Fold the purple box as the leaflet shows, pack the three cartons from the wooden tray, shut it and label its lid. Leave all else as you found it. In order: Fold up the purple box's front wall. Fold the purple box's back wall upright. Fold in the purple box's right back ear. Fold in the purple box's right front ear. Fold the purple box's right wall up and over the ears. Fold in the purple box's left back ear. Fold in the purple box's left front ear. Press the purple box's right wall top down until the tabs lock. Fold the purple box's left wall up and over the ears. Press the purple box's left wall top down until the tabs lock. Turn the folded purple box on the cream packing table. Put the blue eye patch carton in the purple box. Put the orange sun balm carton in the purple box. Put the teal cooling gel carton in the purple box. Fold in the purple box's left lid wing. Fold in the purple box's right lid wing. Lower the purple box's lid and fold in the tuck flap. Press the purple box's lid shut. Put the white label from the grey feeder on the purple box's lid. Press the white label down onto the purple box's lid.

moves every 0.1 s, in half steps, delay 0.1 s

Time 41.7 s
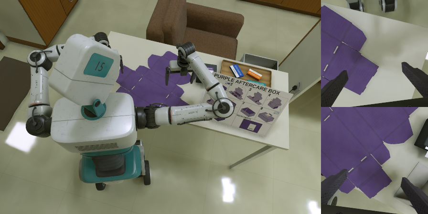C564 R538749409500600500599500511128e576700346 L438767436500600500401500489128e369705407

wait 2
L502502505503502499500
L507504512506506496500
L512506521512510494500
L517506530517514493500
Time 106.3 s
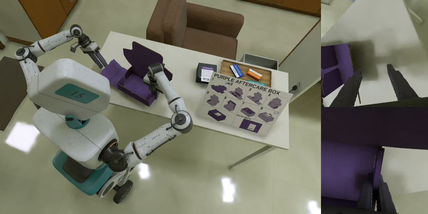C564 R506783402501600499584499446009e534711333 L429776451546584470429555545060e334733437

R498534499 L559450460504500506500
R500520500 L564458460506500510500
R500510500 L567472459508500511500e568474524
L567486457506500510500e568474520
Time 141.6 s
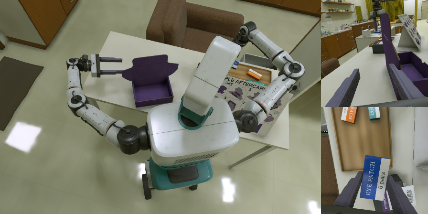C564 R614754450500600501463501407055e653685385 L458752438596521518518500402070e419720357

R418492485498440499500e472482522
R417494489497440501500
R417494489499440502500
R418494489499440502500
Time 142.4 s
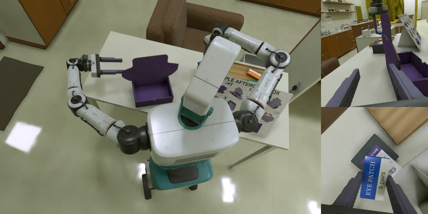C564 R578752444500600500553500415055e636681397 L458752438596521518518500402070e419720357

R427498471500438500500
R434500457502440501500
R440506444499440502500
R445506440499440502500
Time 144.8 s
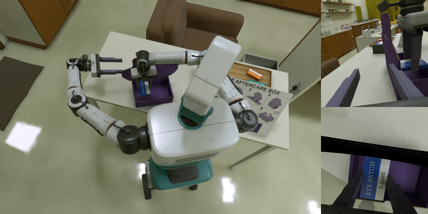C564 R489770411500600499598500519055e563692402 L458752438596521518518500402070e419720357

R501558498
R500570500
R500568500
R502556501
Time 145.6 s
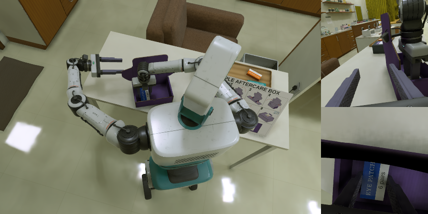C564 R490790410500600499598500519055e562703402 L458752438596521518518500402070e419720357

hold
hold
R500500500500500500504
hold
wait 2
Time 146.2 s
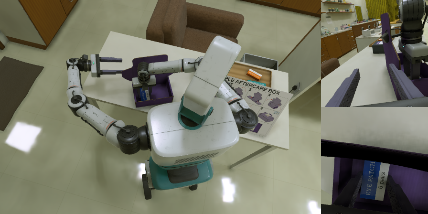C564 R490790410500600499598500519059e562703402 L458752438596521518518500402070e419720357

hold
hold
R500484500
R500458500
R504430502
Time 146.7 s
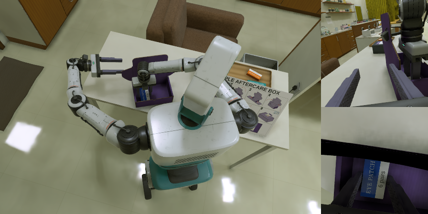C564 R489786411500600500598500519059e562700402 L458752438596521518518500402070e419720357

R513406502
R539406503
R575426505
R602448509500502500500e602452523
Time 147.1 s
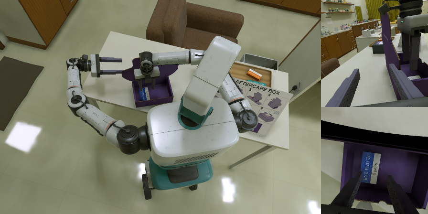C564 R498767411500600500598500519059e573689405 L458752438596521518518500402070e419720357

R615460511
R620468509499504497500
R622472510
R624474511498506499500
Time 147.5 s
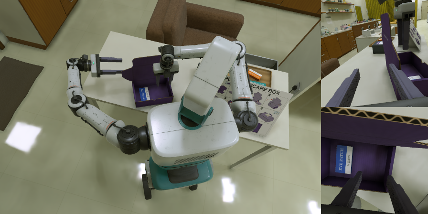C564 R524759414499600501599500517059e599682408 L458752438596521518518500402070e419720357

R622476514498508499500e618486481
R615478529499518497500e601490475
R604484552497534496500e583498476
R593488574496548498500e563504479
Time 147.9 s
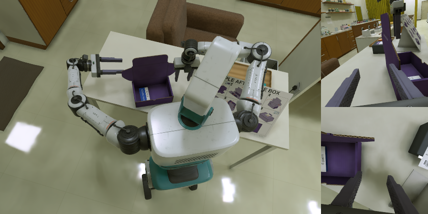C564 R549754421499600500600501501059e623680403 L458752438596521518518500402070e419720357

R586490588498556499500e546504482
R587492586501558498500
R591494579501560498500
R601498562501560498500
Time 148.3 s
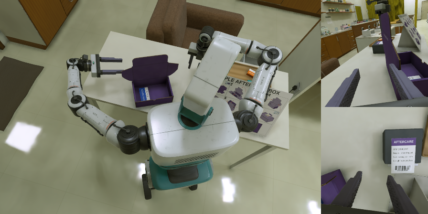C564 R569751440499600499591501458059e633681399 L458752438596521518518500402070e419720357

R614504540501560498500
R619506524501560498500e564508460
R623508517501560498500e561508456
R624508515501558498500e557514456
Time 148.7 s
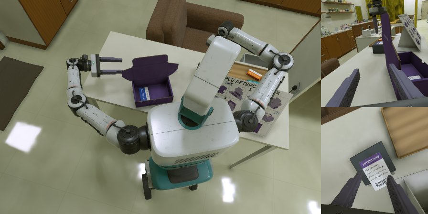C564 R595753447499600500562500421059e646684391 L458752438596521518518500402070e419720357

R624510515500558500500e549514459
R622512514500560500500
R621516512501560498500
R622522510499560497500
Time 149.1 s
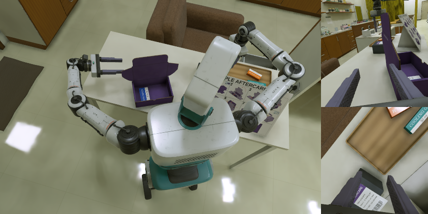C564 R623755450499600500520500402059e656688382 L458752438596521518518500402070e419720357

R623524508500560500500
R621526507501558498500
R621526507501558498500
R616532507501558498500
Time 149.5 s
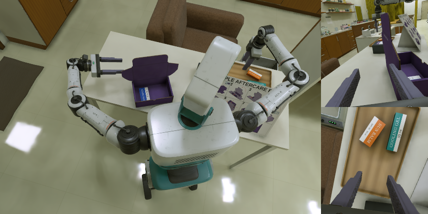C564 R650761452499600500474500403059e661693377 L458752438596521518518500402070e419720357

R612544507501554498500e501512503
R593550505501544498500e496510513
R564546504501532498500
R536534504501518498500
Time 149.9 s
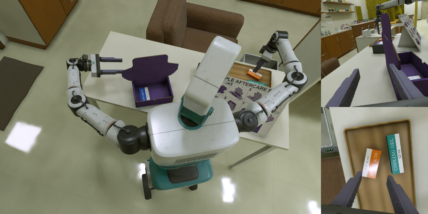C564 R670771453499600500443500418059e660696379 L458752438596521518518500402070e419720357

R514516502501506498500
hold
hold
hold
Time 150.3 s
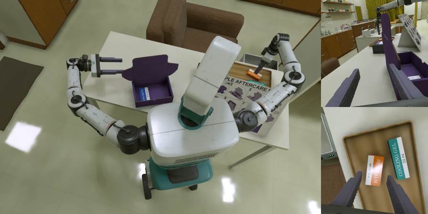C564 R672773453500600500440500420059e660696379 L458752438596521518518500402070e419720357

hold
hold
R497498501
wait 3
R502520501
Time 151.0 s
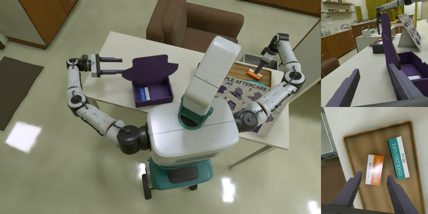C564 R672773453500600500440500420059e660696379 L458752438596521518518500402070e419720357

R502540501500498500500
R503556499500496500500
R503562499500496500500
R500552500
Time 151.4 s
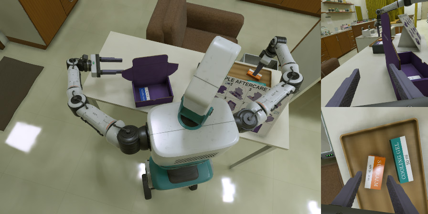C564 R672783453500600500442500419059e659700381 L458752438596521518518500402070e419720357

R500534500
R500516500
hold
R500500500
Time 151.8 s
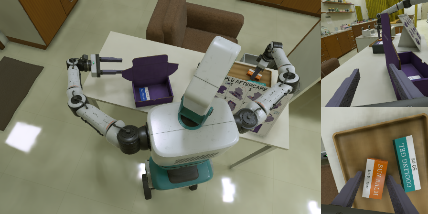C564 R672789453500600500442500418059e658702382 L458752438596521518518500402070e419720357

hold
hold
R500500500
R500500500500500500497
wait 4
R500500500500500500497
